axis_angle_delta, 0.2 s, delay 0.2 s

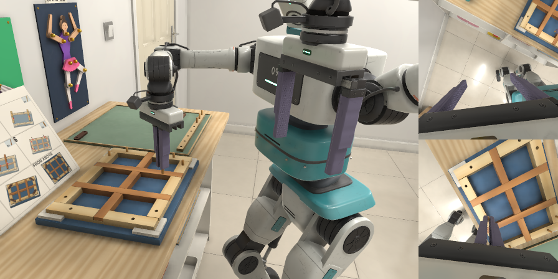R 440 -68 106, -1 0 -100, 37 -93 0, 6. L 300 322 313, 0 0 -100, 0 -100 0, 128. Base. Camera 634 703 537, -36 -84 -41, -92 38 3

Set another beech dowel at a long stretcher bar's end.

right position: 3.2 8.7 -0.4; rotation: 0.52 -0.84 0.15 0.5; gripper: 0.0
left position: 0.0 0.0 0.0; rotation: -0.98 0.18 0.03 0.1
